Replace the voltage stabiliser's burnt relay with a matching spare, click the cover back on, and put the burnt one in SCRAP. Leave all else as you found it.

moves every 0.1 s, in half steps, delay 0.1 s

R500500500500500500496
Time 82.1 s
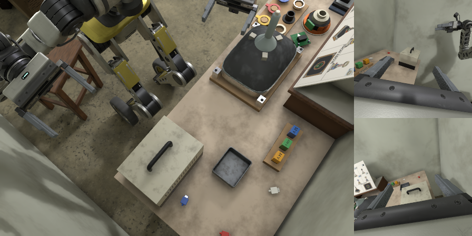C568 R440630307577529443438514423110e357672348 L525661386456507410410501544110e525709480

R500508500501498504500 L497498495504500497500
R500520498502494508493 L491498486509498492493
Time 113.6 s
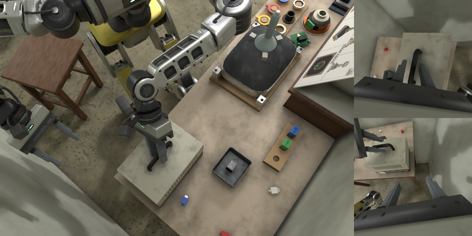C568 R421671298555577467450500413067e342628369 L479683296510581442432548555033e528635375

L500500502500500500504
L498486511
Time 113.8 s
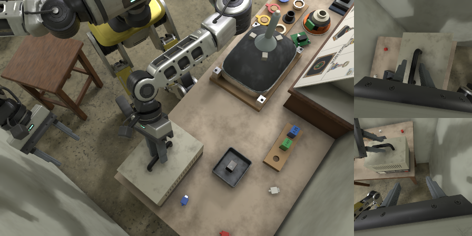C568 R421671298555577467450500413067e342628369 L479683296510581442432548555037e528635375

L497470523500500500511
L494452540
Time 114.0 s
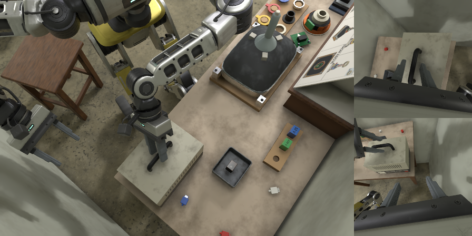C568 R421671298555577468450500413067e342628369 L478680298510581442432548555048e529633375

L491438555500500500522
L488436568
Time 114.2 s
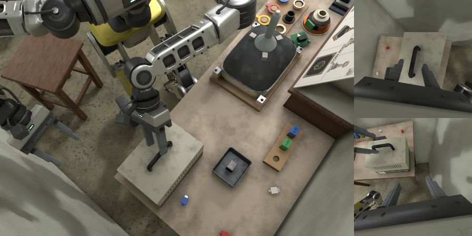C568 R421671298555577468450500413067e342628369 L478673304510581442432548555070e532628377

L487442572502500500520
L487448574
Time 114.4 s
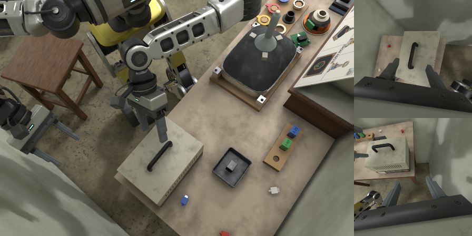C568 R421671298555577468450500413067e342628369 L476667312510581442432548555090e534624379

L487452572502500500509
L490462557
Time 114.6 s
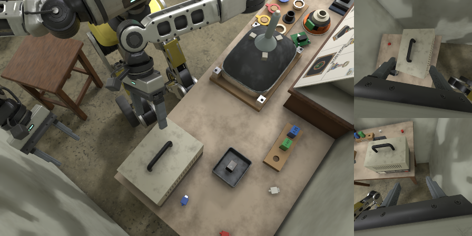C568 R421671298555577468450500413067e342628369 L475661320510581442432548555099e535620381

L492474539
L496488519500498500500
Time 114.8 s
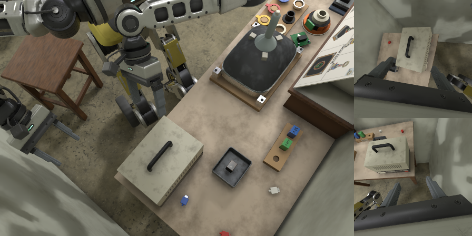C568 R421671298555577468450500413067e342628369 L474658324510581442432548556099e536618382

hold
L500500500
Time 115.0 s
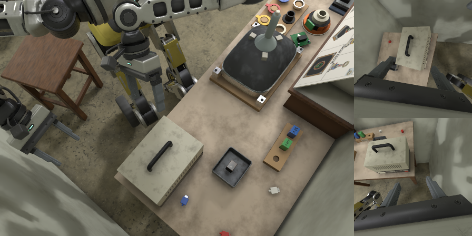C568 R421671298555577468450500413067e342628369 L474658325510581442432548555099e536618382

hold
hold
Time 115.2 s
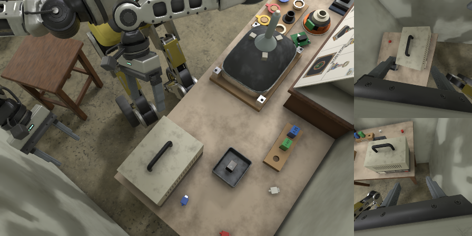C568 R421671298555577468450500413067e342628369 L474658325510581442432548555099e536618382

hold
hold
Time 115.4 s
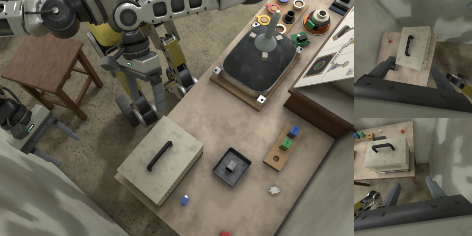C568 R421671298555577468450500413067e342628369 L474658325510581442432548555099e536618382

hold
hold
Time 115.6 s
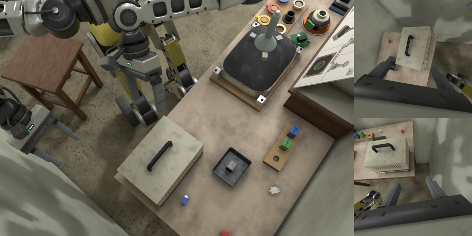C568 R421671298555577468450500413067e342628369 L474658325510581442432548555099e536618382

hold
hold
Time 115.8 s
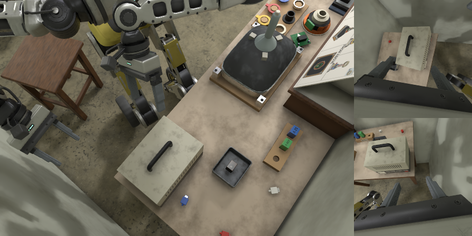C568 R421671298555577468450500413067e342628369 L474658325510581442432548555099e536618382

done
